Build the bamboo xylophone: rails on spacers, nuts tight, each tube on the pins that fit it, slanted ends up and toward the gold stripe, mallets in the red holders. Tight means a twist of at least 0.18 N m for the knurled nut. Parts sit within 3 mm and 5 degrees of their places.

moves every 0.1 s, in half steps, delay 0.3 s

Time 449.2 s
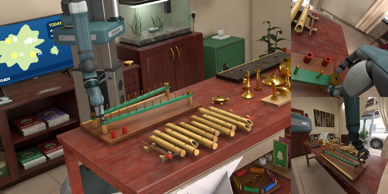C520 R440667646510599501512500401019t510522624i521568625m507544569e421530696

Rt507512499i494489497
Rt509512499i492488497
Rt510506500i495492498
Ri495492497
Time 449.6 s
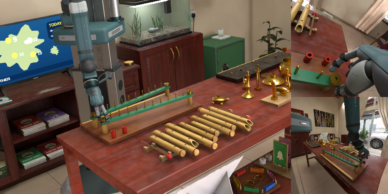C520 R440667646510599501512500401005t499532624i531558625m507544571e421530696

Rt510506499i494493496
Rt511506498i493493496m500500501
Rt513506498i493493497
Rt513507498i493492497
Rt513508498i494492497
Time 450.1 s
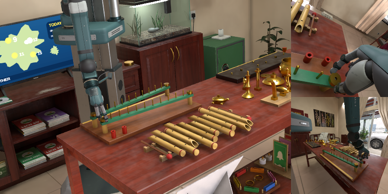C520 R440667646510599501512500401005t502531624i527559625m507544572e421531696

Rt513509498i495491497
Ri497491497
Rt509496500i497504500
Rt508494500i498506500
